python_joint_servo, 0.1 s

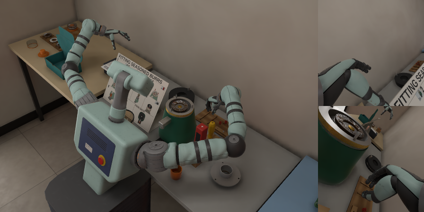R joints 104 71 -69 91 141 -76 -12, 593 -159 162, -1 0 -100, 27 96 0, 17, tips 12 25 105, 20 54 106, 5 54 105. L joints 42 91 15 66 159 -99 15, 538 484 313, 14 -60 -79, -89 27 -36, 81, tips 13 10 103, 18 -89 104, 3 -89 105. Torso joints 105. Base. Camera -411 -784 1193, 53 53 -66, 71 -70 1
right.servo_j([1.807, 1.243, -1.207, 1.589, 2.455, -1.320, -0.215])
right.gripper.move(0.017)
right.move_thumb(0.012, 0.025, 0.105)
right.move_index(0.020, 0.054, 0.106)
right.move_middle(0.005, 0.054, 0.105)
left.servo_j([0.733, 1.592, 0.266, 1.151, 2.771, -1.721, 0.269])
left.gripper.move(0.081)
left.move_thumb(0.013, 0.010, 0.103)
left.move_index(0.018, -0.089, 0.104)
left.move_middle(0.003, -0.089, 0.105)
torso.move(0.105)
base.move(0.000, 0.000, 0.000)

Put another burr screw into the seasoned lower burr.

right.servo_j([1.714, 1.215, -1.192, 1.478, 2.448, -1.316, -0.352])
right.move_thumb(0.012, 0.024, 0.104)
right.move_index(0.020, 0.055, 0.105)
